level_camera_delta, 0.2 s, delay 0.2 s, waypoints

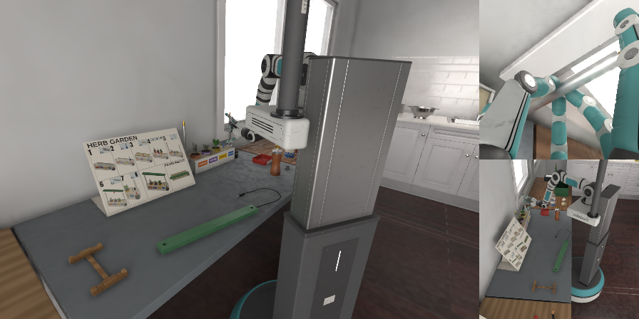R -48 349 1525, -60 3 80, 80 -1 60, 13, tips 0 -13 146, 89 -29 145, 10 12 145, -9 12 146, -89 -29 145. Base. Camera 547, 1 35 94, 100 -4 0

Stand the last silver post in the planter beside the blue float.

R500504500500500500509t499530476i500500500m507478490r498473485l500500500 B500500500
